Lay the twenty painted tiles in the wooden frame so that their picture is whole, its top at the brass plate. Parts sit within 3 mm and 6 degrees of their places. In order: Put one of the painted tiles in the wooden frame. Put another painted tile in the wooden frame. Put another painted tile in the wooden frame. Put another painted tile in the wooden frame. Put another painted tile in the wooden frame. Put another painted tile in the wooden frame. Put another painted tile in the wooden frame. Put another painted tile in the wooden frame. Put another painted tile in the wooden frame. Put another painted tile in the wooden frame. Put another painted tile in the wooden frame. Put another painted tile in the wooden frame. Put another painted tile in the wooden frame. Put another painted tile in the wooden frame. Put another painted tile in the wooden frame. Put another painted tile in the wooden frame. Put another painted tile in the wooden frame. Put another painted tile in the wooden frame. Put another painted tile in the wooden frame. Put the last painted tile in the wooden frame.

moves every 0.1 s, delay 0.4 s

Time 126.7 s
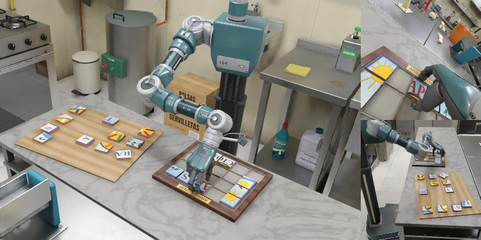C531 R534714507500600500441500419063t515508624i524585625m506587625r490540566l478539560e487667583

R455491524500512500500
R447493528500515500500
R443494530501516501500e467495531
R442496531501516501500e467492533
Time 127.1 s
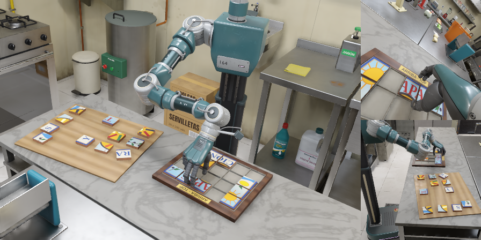C531 R528708510500600500436500423063t515508624i524585625m506586625r490540566l478539560e482664585

R442496530500516500500e469492536
R442497530500516500500e472493538
R442498530501516500500e475491538
R443498531501517500500e477489538
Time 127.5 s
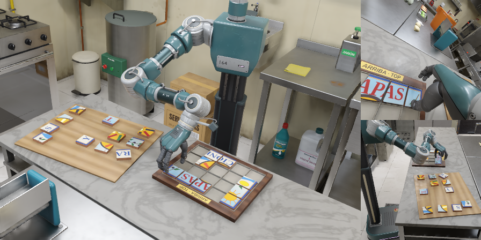C531 R506705522500600500421500438063t515508624i524585625m506586625r490540566l478539560e469663597

R443499531500517501500e480488538
R442499530500516501500
R442499530500516500500
R442500531500516500500
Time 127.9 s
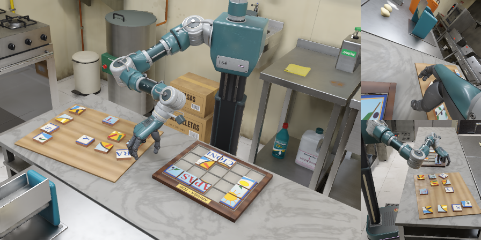C531 R481703535501600500409500459063t515508624i524585625m506586625r490540566l478539560e456660614

R442501531501516500500
R442501530501516501500e491484528
R442501530500516501500e493484525
R442501530500516500500e495486522
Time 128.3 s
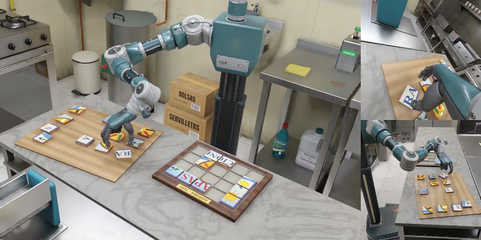C531 R458703547500600500402500479063t515508624i524585625m506586625r490540566l478539560e449655630

R443503531500516500500
R443503531500516501500
R443504531500516501500
R442505530500516501500
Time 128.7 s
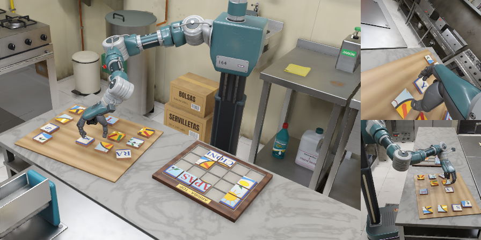C531 R430704561500600500400500506063t515508624i524585625m506586625r490540566l478539560e445648642

R448507528500515501500
R457508524500513500500
R469508517500509500500
R482508510500506501500
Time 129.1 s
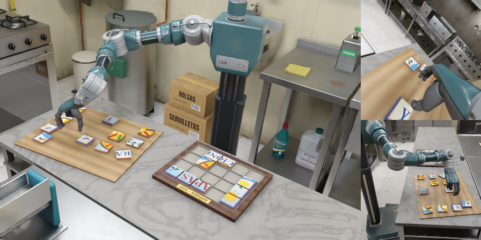C531 R404705575501600500405501530063t515508624i524585625m506586625r490540566l478539560e444645649

R492507506500504501500
R498503503
hold
hold
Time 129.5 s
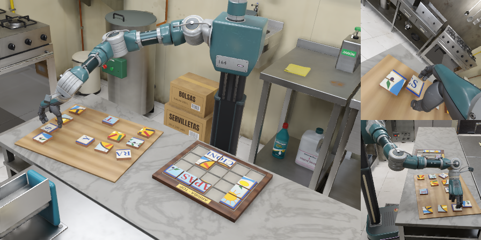C531 R385709585501600500412501547063t515508624i524585625m506586625r490540566l478539560e444646647

hold
hold
hold
hold
hold
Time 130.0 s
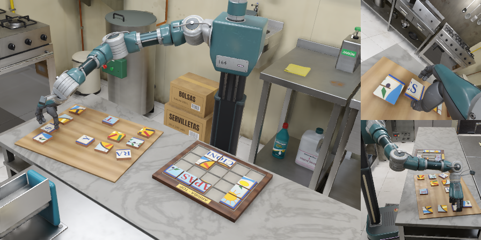C531 R382711587500600500414501550063t515508624i524585625m506586625r490540566l478539560e445647646

R503502500501499501500
R503506499
R503508499
R501507501
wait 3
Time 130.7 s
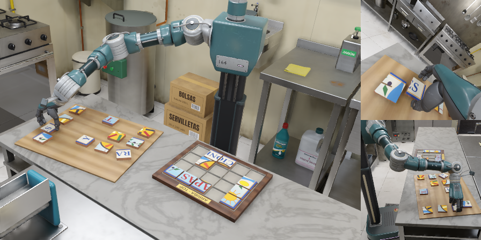C531 R383713586500600501413500550063t515508624i524585625m506586625r490540566l478539560e445648646

hold
R502499500t500503500i500497500m500497500
R502500500499500500500t500508500i500492500m500492500
Rt500501500i500499500m500499500e499498498
Rt500506500i500498500m500497500r500500499l501500499
R501499501t501510499i499496500m500496499r500500497l501500497
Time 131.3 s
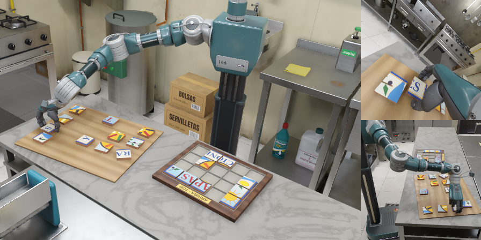C531 R383715586500600501413499550063t515508624i524585625m506586625r490540566l478539560e445648645

Rt501515498i499492499m500492498
Rr500500497l501500497
Rt500514498i500491499m500492499r500500497l501500497
R502498501r500500497
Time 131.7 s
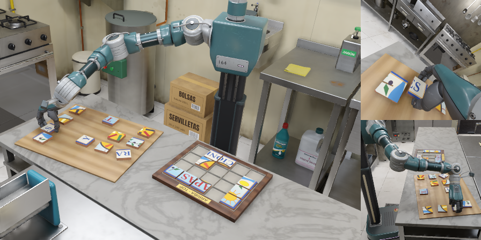C531 R383715586500600500413500550054t515512625i524581626m506582626r490540566l479539559e445648645

Rr500500497l500500498
R501494501r500500497l500500498
R501488501
R505484498500499501500
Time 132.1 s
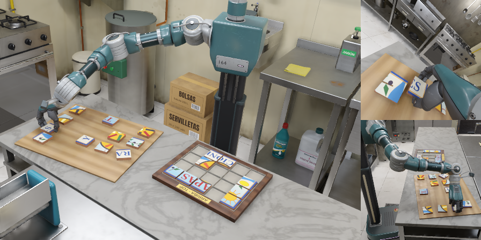C531 R383715586500600500413500550049t515515624i524579625m506579625r490540561l479539555e445648645

R513483494500496500500t501515498i499493499r499501499l500501499
R523484487500493500500
R533486482500490500500
R543489476500487500500r500501499l500501499
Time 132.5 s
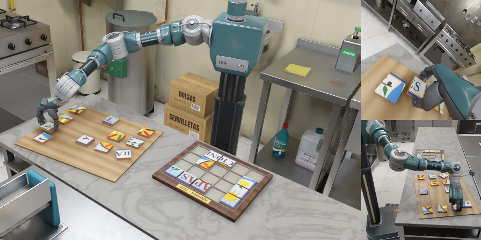C531 R383712586500600500413500550049t515515624i524579625m506579625r491540558l479539553e445647646

R551491472500485500500
R556492471500484500500
R557493471500484500500r500502499l500501499e501504492
R557495473500484500500e501503489
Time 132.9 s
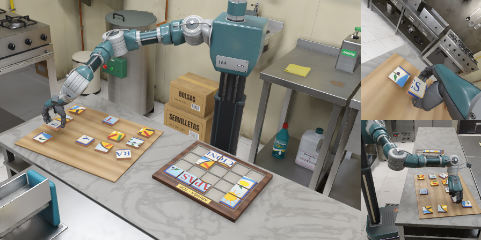C531 R393706580499600500408499539049t515515624i524579625m506579625r490541557l479540552e444645648

R558496475500484500500
R560497477500483499500
R561497480500484499500
R561498483500484500500
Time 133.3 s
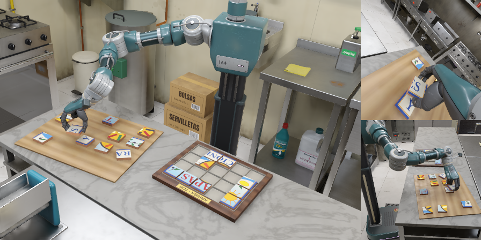C531 R417703567499600500401499516049t515515624i524579625m506579625r490542556l478542551e444646646

R562498485500484500500
R563499489500484499500e506510481
R563499492500484499500e506509481
R564500496500483500500e508511480
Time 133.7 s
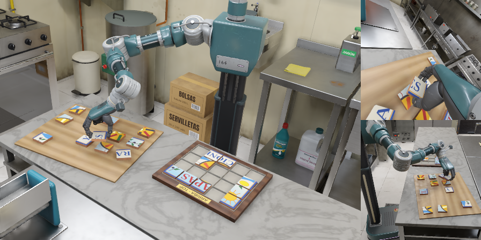C531 R442702557499600500400499492049t515515624i524579625m506579625r490543556l478542551e446650640

R564501499500483500500e510514480
R564502502500484500500e512515478
R564502505500484500500
R564502507500484500500
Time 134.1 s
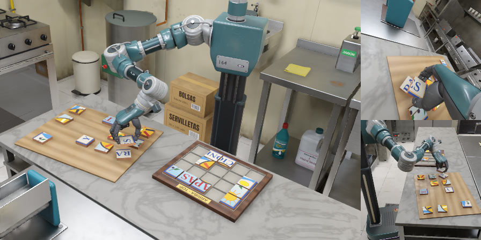C531 R468702552499600500405499468049t515515624i524579625m506579625r490543556l478542551e448655632

R563504510500484499500
R563505511500484499500e521516475
R562506513501484500500
R557507512500485500500
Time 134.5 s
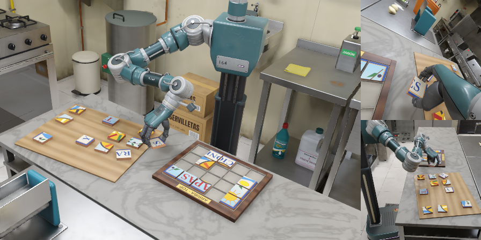C531 R496703553499600499416499446049t515515624i524579625m506579625r490543556l478542551e454661621

R548509511500487500500
R534509509500490500500
R522509506500494500500t502515498
R512507503500497500500
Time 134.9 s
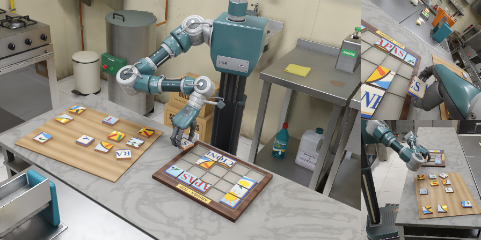C531 R522705557499600500431499427049t515515624i524579625m506579625r490543556l478542551e464669610

hold
R502500500500499499500
Re497496499
hold
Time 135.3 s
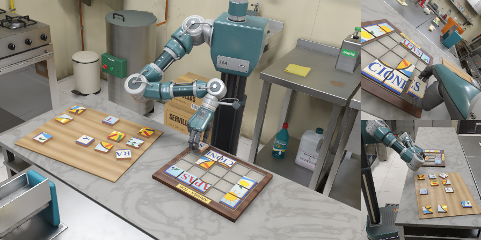C531 R535710560499600499441499419049t515515624i524579625m506579625r490543556l478542551e472675604

hold
hold
R502504502t501513498i499494499m500494498
R503509503501500501500t501511499i500494500m500494499
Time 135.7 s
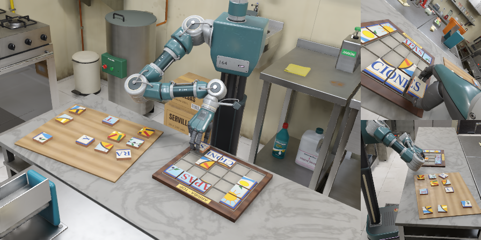C531 R535710560500600499442499419049t515515624i524579625m506579625r490543556l478542551e472675604

R502510502t500510499i500495500m500495499
R502507501500500500500t500509499
R501504501m500496499
Rt500508499i499496499
hold
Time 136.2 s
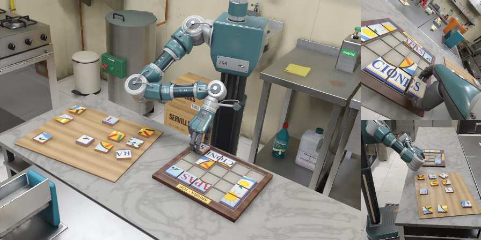C531 R536712560500600500442500419050t516515624i524579625m506579625r490543556l478542551e473676604

Rl500500501
Rt500506499i500497500m500497499
R501500500t500502500i500499500m500499500l501500500
Rt500499500i500501500m500501500l500500499
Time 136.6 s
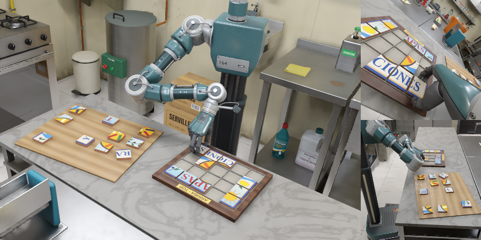C531 R536714560500600500442500419050t516514624i524579625m506579625r490543556l478542551e473676605

R501500500t500499500i500501500m500501500
Rt500498500i500502500m500502500
Rt500497500i500502500m500502500
Rt500494500i500504500m500504500r500499501l501500501
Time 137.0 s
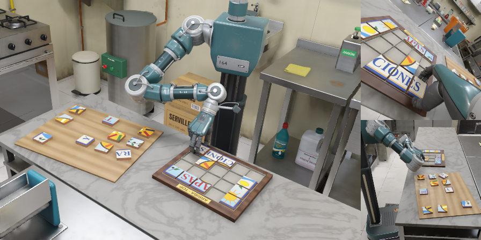C531 R536714560500600500442500419051t516514624i524580625m506580625r490543556l478542551e473676605

Rr500500503l501499503
Rt499495500r500499504l501498506
Rm500501500r500497504l500499504
Rr500498505l501498503
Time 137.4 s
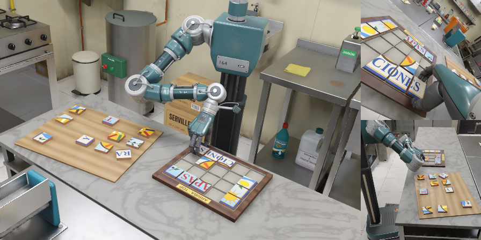C531 R536714560500600500442500419054t516513624i524582625m506581625r490543556l478542550e473676605

R501500501500499500500r500500504l501498503
R501501501r500500504l501499503
hold
Rr500500502
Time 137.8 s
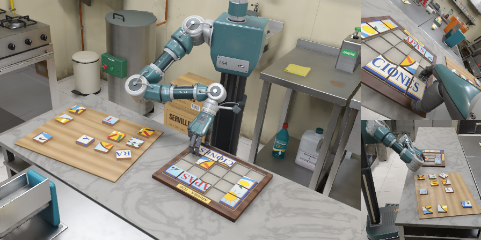C531 R536714560500600500442500419062t515508624i524585625m506585625r490541560l478540555e473676605

Rl500500501
Rt499500500
hold
R501497501
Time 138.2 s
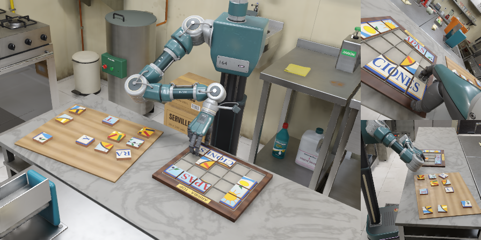C531 R536714560500600500443500418063t515507624i524585625m506585625r490540565l479539559e472676605

R501491501499501501500t499501501
R496486499
R488484496t501501500
R476485493500499500500
R464486489500498500500e468474519
R452489487500498500500e462468529
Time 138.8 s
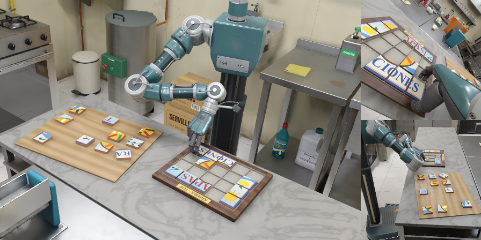C531 R536713560500600500442500418063t514507624i524585625m506585625r490541566l479539559e472676605

R443491486500498500500e462467539
R438492487500498500500e465467545
R437493490500498501500e471468546
R437495496500498501500e476469549
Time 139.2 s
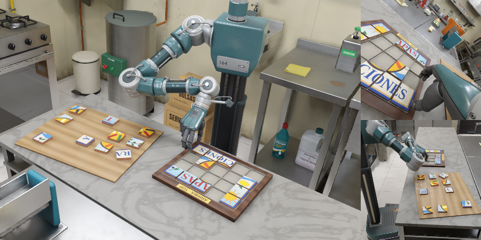C531 R526706557500600500443499418062t515508624i524585625m506585625r490541566l479539559e464669609

R437496504499498500500e481468553
R438497514499498500500e485467557
R441498524500498500500e490465559
R446500534500498500500
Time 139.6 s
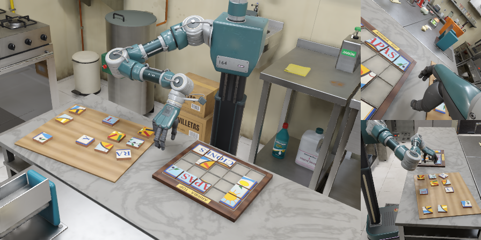C531 R503703552500600500445500416062t515508624i524585625m506585625r490541566l479539559e450655626

R453501543
R460503551500498500500
R465504555500498500500
R469505558500498500500
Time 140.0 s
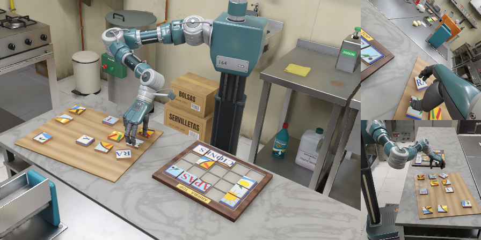C531 R472702557500600500448500414062t515508624i524585625m506585625r490541566l479539559e443641650

R473507559500498500500
R478508555500498500500e522467535
R483509546e518476525
R488509534500499500500
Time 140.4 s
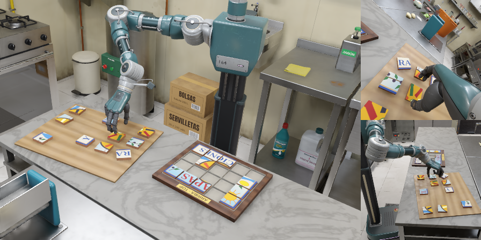C531 R453703578500600500451500413062t515508624i524585625m506585625r490541566l479539559e447624674

R493510521
R497508510
R500504503
hold
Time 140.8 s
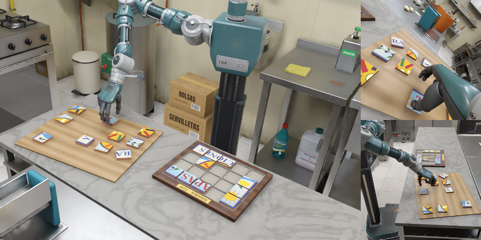C531 R443706601500600499453499412062t515508624i524585625m506585625r490541566l479539559e456609689

R501500500
hold
R501503499500499500500
R502509497
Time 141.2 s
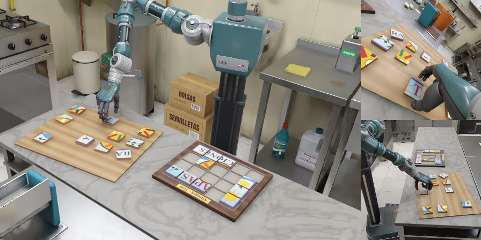C531 R441709608500600499453499412062t515508624i524585625m506585625r490541566l479539559e457607692

R502513497
R502511498
R501506499
hold
hold
